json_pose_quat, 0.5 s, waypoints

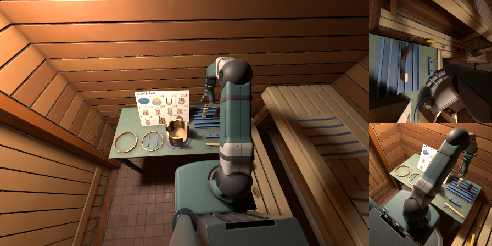R 606 -18 1055, 20 45 -87, -70 -56 -45, 30, tips 15 24 124, 24 69 125, 6 69 125. Base. Head -4 58. Camera 9 168 1744, 53 -4 -85, -7 -100 0
{"arm": {"position": [0.606, -0.018, 1.055], "rotation": [0.252, -0.884, 0.393, 0.000], "gripper": 0.030, "thumb": [0.015, 0.024, 0.124], "index": [0.024, 0.069, 0.125], "middle": [0.006, 0.069, 0.125]}, "base": [0.000, 0.000, 0.000], "head": [-0.067, 1.011]}

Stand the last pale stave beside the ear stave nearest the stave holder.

{"arm": {"position": [0.636, -0.042, 0.998], "rotation": [0.154, -0.731, 0.656, -0.108], "gripper": 0.028, "thumb": [0.015, 0.025, 0.124]}, "head": [-0.072, 1.011]}
